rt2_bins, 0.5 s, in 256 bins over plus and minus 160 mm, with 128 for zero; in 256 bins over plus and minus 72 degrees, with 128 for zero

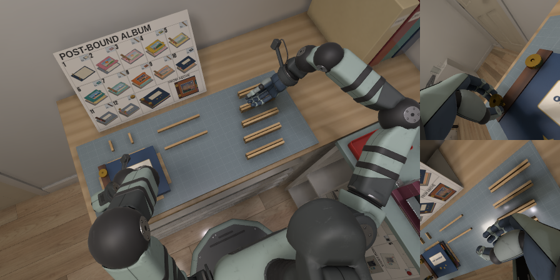R 508 -173 188, -2 96 -28, 16 -28 -95, 17, tips 13 24 104, 17 54 105, 3 54 105, -11 55 102. L 404 331 74, 0 0 -100, -10 -100 0, 18, tips 13 -24 104, 20 -56 105, 5 -54 105, -9 -36 47. Base. Camera 154 119 952, 33 -15 -93, -40 -92 1

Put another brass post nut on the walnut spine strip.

0 128 128 128 128 128 128 200 128 128 128 128 128 128 128 128 128 128 128 128 128 128 123 128 128 128 246 128 128 128 128 128 128 128 128 128 128 127 127 128 128 128
